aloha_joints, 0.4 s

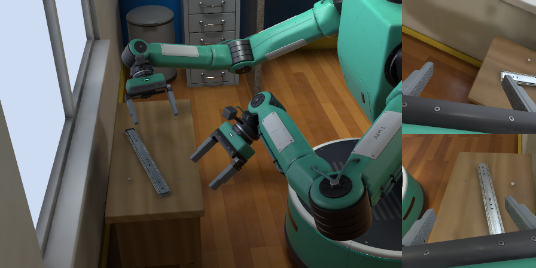R joints 56 19 -36 64 94 -96 105, 687 -87 528, -24 75 -61, 95 31 1, 110. L joints 72 46 -88 130 -158 98 97, 568 210 541, 75 24 -62, 30 -95 0, 110. Torso joints 212. Camera 641 1215 1300, -5 -84 -54, -100 8 -2
[1.255, 0.810, -1.538, 2.263, -2.761, 1.708, 1.701, 1.00, 0.977, 0.330, -0.634, 1.122, 1.636, -1.677, 1.827, 1.00, 0.212]

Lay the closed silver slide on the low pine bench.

done
